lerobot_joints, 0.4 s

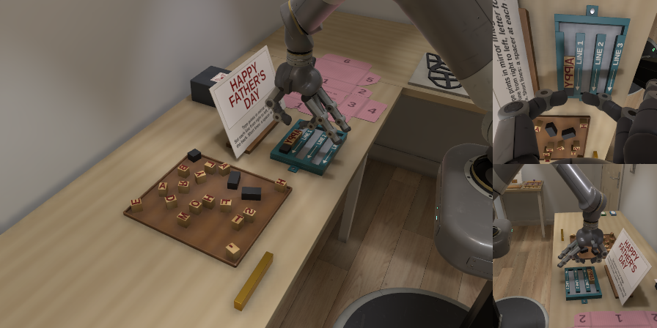R joints -26 42 -62 113 27 65 112, 504 -187 90, -3 0 -100, -99 15 3, 23, tips 0 -25 158, 30 123 158, 0 22 161, -30 123 159. Torso joints 693. Camera 294 713 697, 28 -73 -63, -93 -36 0
{"j1.pos": -25.7, "j2.pos": 41.8, "j3.pos": -61.6, "j4.pos": 113.2, "j5.pos": 27.0, "j6.pos": 64.8, "j7.pos": 112.4, "grip.pos": 15, "thumb_x.pos": 0.0, "thumb_y.pos": -24.6, "thumb_z.pos": 158.1, "index_x.pos": 30.3, "index_y.pos": 123.3, "index_z.pos": 158.3, "middle_x.pos": 0.0, "middle_y.pos": 21.8, "middle_z.pos": 160.7, "ring_x.pos": -30.3, "ring_y.pos": 122.7, "ring_z.pos": 158.6, "t1.pos": 693.2}

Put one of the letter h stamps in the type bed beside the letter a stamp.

{"j1.pos": -42.8, "j2.pos": 39.8, "j3.pos": -64.8, "j4.pos": 119.3, "j5.pos": 27.8, "j6.pos": 63.9, "j7.pos": 123.5, "grip.pos": 15, "thumb_x.pos": 0.0, "thumb_y.pos": -25.2, "thumb_z.pos": 158.2, "index_x.pos": 30.3, "index_y.pos": 124.1, "index_z.pos": 157.7, "middle_x.pos": 0.0, "middle_y.pos": 21.9, "middle_z.pos": 160.6, "ring_x.pos": -30.3, "ring_y.pos": 123.7, "ring_z.pos": 157.8, "t1.pos": 693.2}
